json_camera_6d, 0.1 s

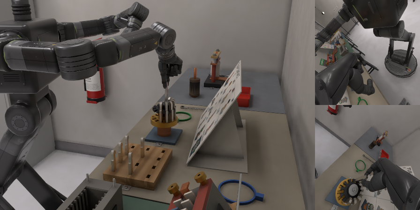R 35 -81 1123, 3 93 37, 30 -36 88, 4, tips 18 32 124, 17 59 126, 6 45 63, -10 43 56, -22 42 50. L -150 -205 1329, 1 94 35, 55 -30 78, 30, tips 16 -16 107, 16 -78 108, 6 -43 74, -10 -40 66, -21 -39 59. Base. Camera 1430, -1 -93 -36
{"right": {"position": [0.035, -0.081, 1.123], "rotation": [-0.955, -0.085, 0.284, 0.295, -0.362, 0.884], "gripper": 0.004, "thumb": [0.018, 0.032, 0.124], "index": [0.017, 0.059, 0.126], "middle": [0.006, 0.045, 0.063], "ring": [-0.010, 0.043, 0.056], "little": [-0.022, 0.042, 0.050]}, "left": {"position": [-0.150, -0.205, 1.329], "rotation": [-0.834, -0.185, 0.520, 0.552, -0.302, 0.777], "gripper": 0.030, "thumb": [0.016, -0.016, 0.107], "index": [0.016, -0.078, 0.108], "middle": [0.006, -0.043, 0.074], "ring": [-0.010, -0.040, 0.066], "little": [-0.021, -0.039, 0.059]}, "base": [0.000, 0.000, 0.000]}

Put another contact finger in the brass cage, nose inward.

{"right": {"position": [0.036, -0.077, 1.125], "rotation": [-0.955, -0.085, 0.284, 0.295, -0.361, 0.885], "gripper": 0.000, "thumb": [0.020, 0.050, 0.119], "index": [0.019, 0.043, 0.119], "middle": [0.006, 0.045, 0.063], "ring": [-0.010, 0.044, 0.056], "little": [-0.022, 0.042, 0.050]}, "left": {"position": [-0.150, -0.205, 1.329], "rotation": [-0.834, -0.186, 0.520, 0.552, -0.302, 0.777], "gripper": 0.030, "thumb": [0.016, -0.016, 0.107], "index": [0.016, -0.078, 0.108], "middle": [0.006, -0.043, 0.073], "ring": [-0.010, -0.040, 0.066], "little": [-0.021, -0.039, 0.060]}, "base": [0.000, 0.000, 0.000]}
